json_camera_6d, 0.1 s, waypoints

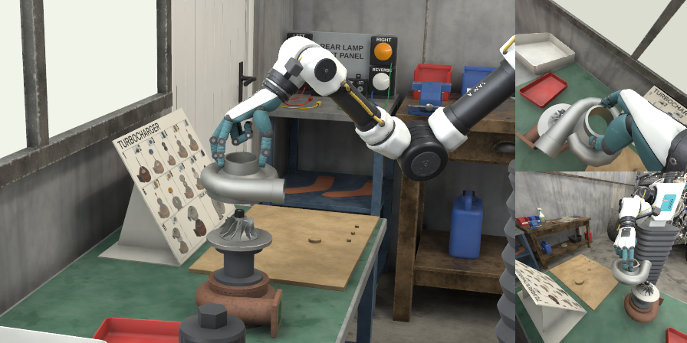R -25 -22 1614, -2 100 3, -100 -2 -1, 60, tips 14 15 124, 23 90 127, 6 91 125, -10 43 56, -22 42 51. Base. Camera 655, 2 -97 -25
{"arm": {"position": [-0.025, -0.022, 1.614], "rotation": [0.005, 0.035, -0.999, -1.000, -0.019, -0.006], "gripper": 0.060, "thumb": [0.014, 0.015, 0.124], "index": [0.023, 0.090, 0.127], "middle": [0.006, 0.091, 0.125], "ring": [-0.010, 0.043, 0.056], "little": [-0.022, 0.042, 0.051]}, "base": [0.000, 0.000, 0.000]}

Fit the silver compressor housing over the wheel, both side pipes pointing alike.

{"arm": {"position": [-0.026, -0.007, 1.553], "rotation": [0.004, 0.039, -0.999, -1.000, -0.020, -0.005], "gripper": 0.046, "thumb": [0.016, 0.048, 0.115], "index": [0.022, 0.081, 0.128], "middle": [0.006, 0.067, 0.121], "ring": [-0.010, 0.043, 0.056], "little": [-0.022, 0.042, 0.051]}, "base": [0.000, 0.001, 0.000]}
